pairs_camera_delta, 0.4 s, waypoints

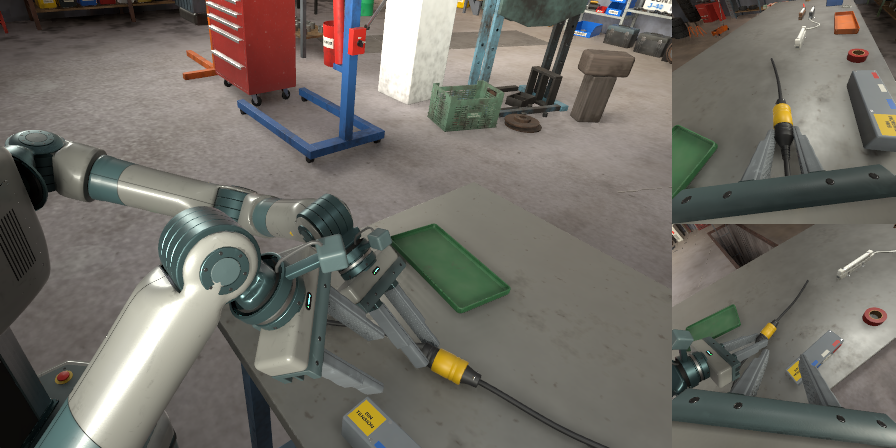R 42 163 541, 58 53 62, -8 79 -61, 55. L 140 201 710, 61 79 5, -55 47 -69, 33. Camera 599, 4 -81 -58

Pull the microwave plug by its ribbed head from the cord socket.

R: position x=+35 y=-1 z=+48 rotation rx=-4.8 ry=+2.2 rz=+16.1 | L: position x=-54 y=-12 z=-6 rotation rx=-0.4 ry=-0.2 rz=-0.8 grip=-10
